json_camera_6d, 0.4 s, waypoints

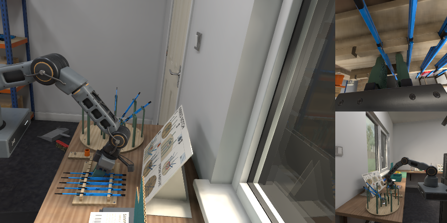R -276 246 995, -52 80 29, 12 40 -91, 20. Base. Camera 664, 13 -91 -38
{"arm": {"position": [-0.276, 0.246, 0.995], "rotation": [0.845, 0.439, 0.306, 0.121, 0.401, -0.908], "gripper": 0.020}, "base": [0.000, 0.000, 0.000]}

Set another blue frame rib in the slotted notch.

{"arm": {"position": [-0.276, 0.247, 0.995], "rotation": [0.845, 0.438, 0.305, 0.121, 0.400, -0.908], "gripper": 0.000}, "base": [0.000, 0.000, 0.000]}
